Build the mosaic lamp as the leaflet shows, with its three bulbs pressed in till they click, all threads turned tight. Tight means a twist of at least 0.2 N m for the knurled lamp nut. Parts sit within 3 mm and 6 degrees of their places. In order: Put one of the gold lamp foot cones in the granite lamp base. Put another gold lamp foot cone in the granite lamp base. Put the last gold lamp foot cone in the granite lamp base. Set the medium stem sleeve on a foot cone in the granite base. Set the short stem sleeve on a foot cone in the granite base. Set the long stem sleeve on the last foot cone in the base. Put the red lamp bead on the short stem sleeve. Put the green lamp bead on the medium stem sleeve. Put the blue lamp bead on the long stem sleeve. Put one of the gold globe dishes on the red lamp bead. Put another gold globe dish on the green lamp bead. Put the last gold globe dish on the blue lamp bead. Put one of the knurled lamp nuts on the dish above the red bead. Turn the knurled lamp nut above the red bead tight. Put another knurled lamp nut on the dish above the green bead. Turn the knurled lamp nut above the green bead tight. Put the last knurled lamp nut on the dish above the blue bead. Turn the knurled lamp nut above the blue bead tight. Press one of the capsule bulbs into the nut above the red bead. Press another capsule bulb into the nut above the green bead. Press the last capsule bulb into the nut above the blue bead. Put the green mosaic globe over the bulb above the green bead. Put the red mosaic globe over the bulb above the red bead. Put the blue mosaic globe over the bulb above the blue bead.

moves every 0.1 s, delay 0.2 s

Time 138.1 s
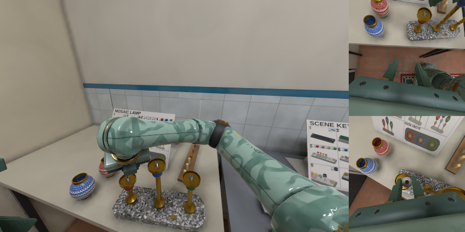C520 R461578326481586547592500538025e534547336 L428578287523587544589500454045e379562209 E464520

hold
hold
hold
hold
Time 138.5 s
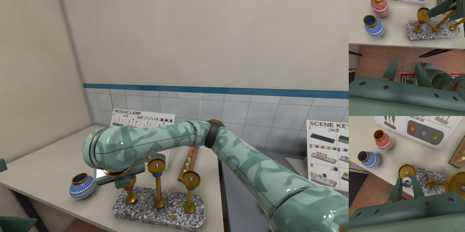C520 R460580322481587546592500539025e531547335 L428578287523587544589500454045e378562209 E464520

R497500508
R494502515
R494504515
R496505511
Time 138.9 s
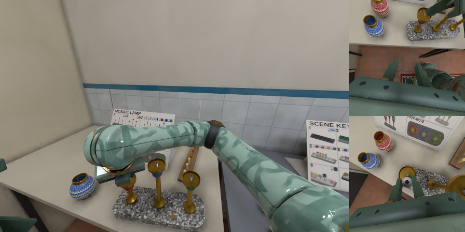C520 R459580326481587546592500539025e532549335 L428578287523587544589500454045e378562209 E464520

R498507505
R499509501
R500510500
R501509499
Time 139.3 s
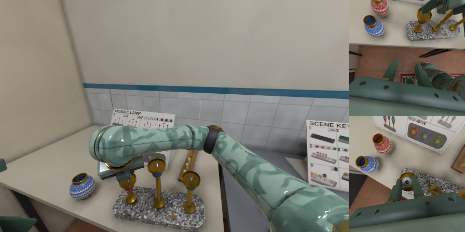C520 R458583329481587546592500539025e532553335 L428578287523587544589500454045e378562209 E464520

R500507499
hold
hold
hold
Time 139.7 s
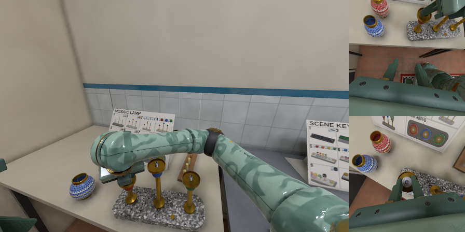C520 R458586329481586546592500539024e532554335 L428578287523587544589500454045e378562209 E464520

R499501500500500500524
hold
hold
hold
R500495499499498500500
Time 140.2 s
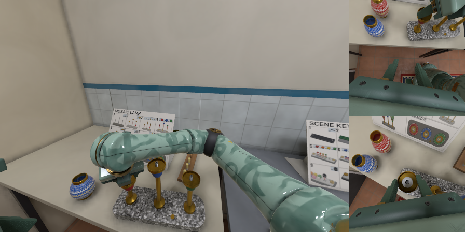C520 R458586329481587546592500538048e532555335 L428578287523587544589500454045e379562209 E464520

R500487499499494500500
R499486498498485499500e506508501
R498492497497472497500e510525500
R498498498495465495500e510529499
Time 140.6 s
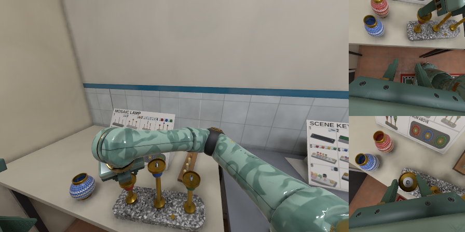C520 R457582329476587542587500548048e533555335 L428578287523587544589500454045e378562209 E464520

R499498498492465492500
R500497497491468488500
R501496498491470485500
R502496499492473483500
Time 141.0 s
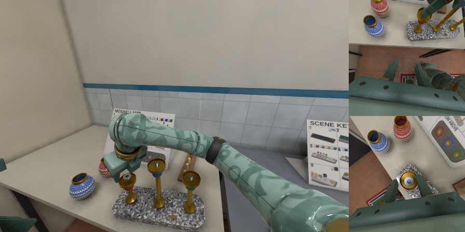C520 R457581327472594519553499585048e535562335 L428577287523587544589500454045e378562209 E464520

R503496500493477482500
R503497500495481484500e486471498
R503498501497486487500
R503498501499492492500e492481498
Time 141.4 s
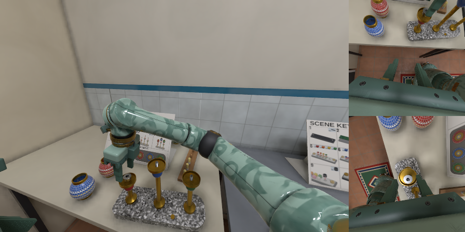C520 R458580327492600502520500598048e529553334 L428578287523587544589500454045e379562209 E464520

R501499500499497496500
R501499500500499499500
hold
hold
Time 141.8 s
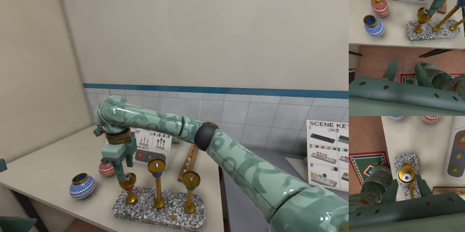C520 R458580328500600500513500599048e527548334 L428578287523587544589500454045e379562209 E464520

R500506499
R501512499
R501514499
R501511499
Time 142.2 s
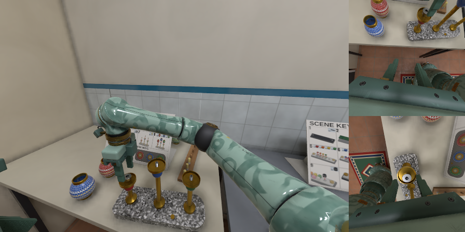C520 R458582328500600500512500599048e527550334 L428578287523587544589500454045e379562209 E464520

R500507499
hold
hold
R501499500500500500460
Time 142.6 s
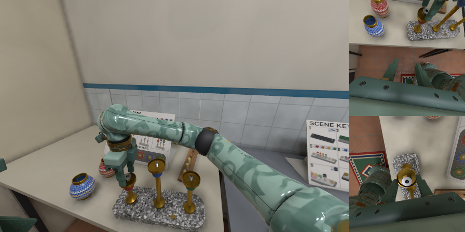C520 R458586328500600500513500599048e527553334 L428578287523587544589500454045e378562209 E464520

R501499500500500500460
R500499499500500500460
hold
hold
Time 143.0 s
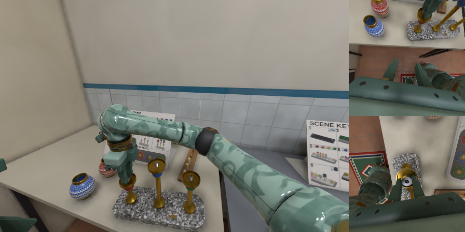C520 R458586328500600500513500599026e527553334 L428578287523587544589500454045e378562209 E464520

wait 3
R500500499500524500500
R500500499500547501500
R500500499500557501500
R500500499500557500500
R500500499500557500500
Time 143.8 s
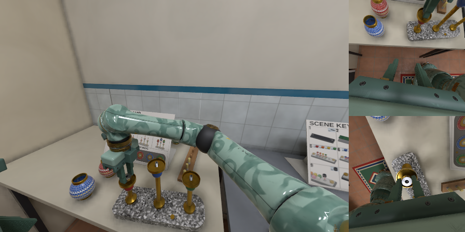C520 R458586328499600500553500584026e529548334 L428578287523587544589500454045e378562209 E464520

R500500499500557500500
R500500499500557500500
R500500499500557500500
R500500499500557500500
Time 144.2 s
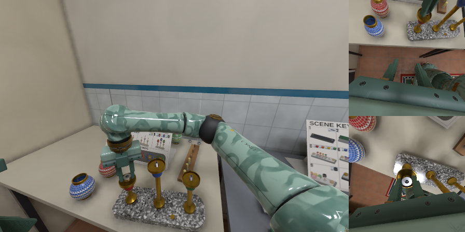C520 R458586328500600500599500515026e530539334 L428578287523587544589500454045e378562209 E464520

R500500499500557500500
R500500499500557500500
R500500499500557500500
R500500500500557500500
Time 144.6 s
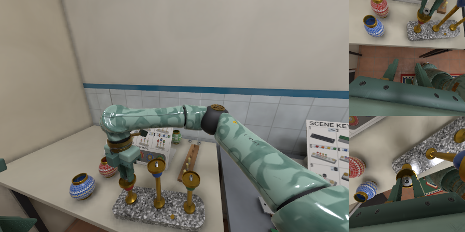C520 R458586328500600500577500437026e531531332 L428578287523587544589500454045e378562209 E464520

R500500500500557500500
R500500500500557500500
R500500500500557500500
R500500500501557500500
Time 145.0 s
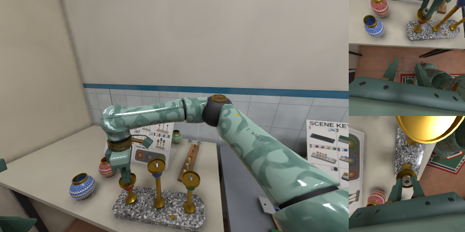C520 R458586328500600500504500400026e530523330 L428578287523587544589500454045e378562209 E464520

R500500500501557500500
R500500500501557500500
R500500500501557500500e499493496
R500500500501557500500e501500500
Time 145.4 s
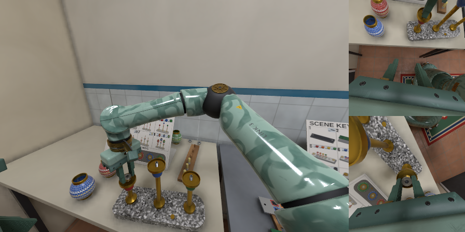C520 R458586328500600500428500431026e529515326 L428578287523587544589500454045e378562209 E464520

R500500500500557500500e501500500
R500500500500556500500e498499499
R500500500501556500500
R500500499501558500500
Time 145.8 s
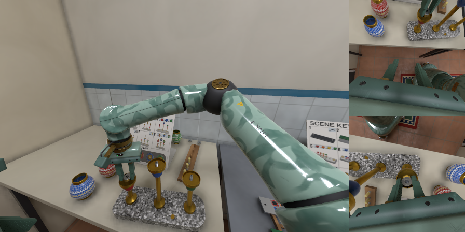C520 R458586328500600500400500508026e529514326 L428577287523587544589500454045e378562209 E464520

R500500499501554500500
R500500500500533500500
R500500500500512500500
hold
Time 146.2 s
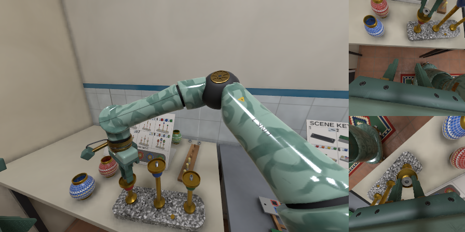C520 R458586328500600500435500576026e527508321 L428577287523587544589500454045e378562209 E464520

hold
R500500500500500500510
hold
hold
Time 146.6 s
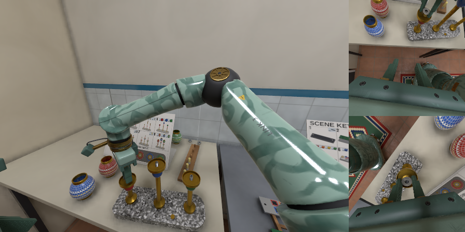C520 R458586328500600500439500579034e527508321 L428577287523587544589500454045e378562209 E464520

hold
R500499499500496500500
R500500499500476500500
R501500500500455500500
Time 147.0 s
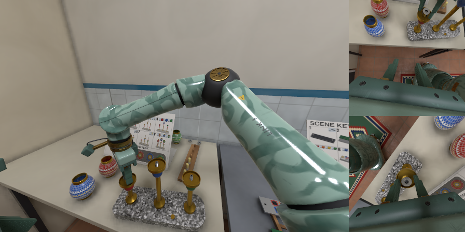C520 R458586328500600500437500578035e527508321 L428577287523587544589500454045e378562209 E464520

R501500500500445500500
R501500499500444500500
R500500499500443500500
R500500500500443500500
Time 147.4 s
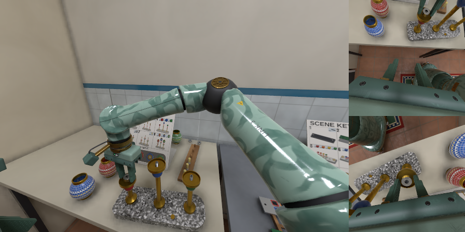C520 R458586327500600500401500515035e529516327 L428577287523587544589500454045e378562209 E464520

R500500500500443500500
R501500500499443500500
R501500499500443499500
R500500499500443500500
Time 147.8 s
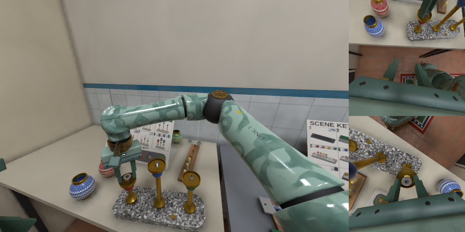C520 R458586328500600500423500436035e531525331 L428577287523587544589500454045e378562209 E464520

R500500499500443500500
R500500500500443500500
R500500500500443499500
R500500499500443499500
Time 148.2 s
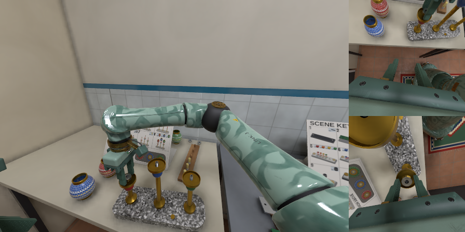C520 R458586328499600500496500400035e531533333 L428577287523587544589500454045e378562209 E464520

R500500499500444500500
R501500499500443500500
R501500499500443500500
R500500499500443500500
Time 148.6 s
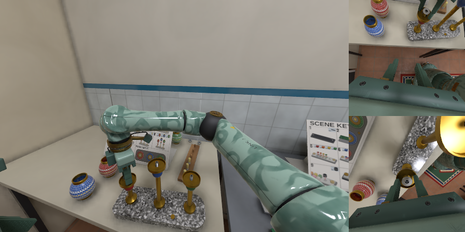C520 R458586328500600500572500431035e530541334 L428577287523587544589500454045e378562209 E464520

R500499500500443500500
R500499500500443500500
R500500499500443500500
R501500499500443500500
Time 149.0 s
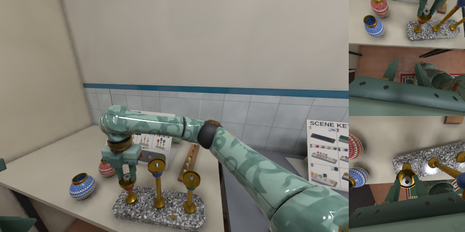C520 R458586328500600500600500509035e529549334 L428577287523587544589500454045e378562209 E464520

R501500499500443500500
R500500500500443500500e498507499
R500500500500443500500e499501500
R501499500501447500464e501498500
